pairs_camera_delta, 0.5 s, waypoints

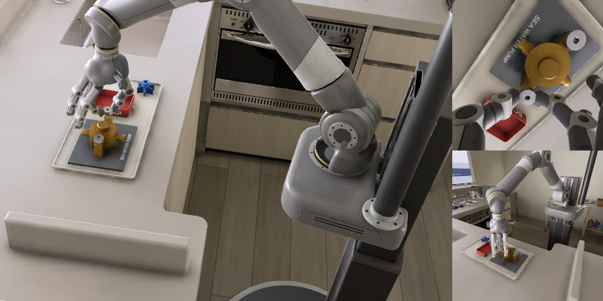R -326 -118 1677, -12 74 66, -85 27 -46, 18, tips 0 -22 175, 30 94 176, 0 20 178, -30 94 176. Camera 1150, 11 -74 -66

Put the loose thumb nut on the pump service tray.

position x=-54 y=-1 z=+46 rotation rx=-3.2 ry=+19.4 rz=+16.9 grip=-15 thumb thumb_x=+0 thumb_y=+22 thumb_z=-9 index index_x=+0 index_y=+0 index_z=+0 middle middle_x=+0 middle_y=-35 middle_z=-18 ring ring_x=+0 ring_y=+0 ring_z=+0
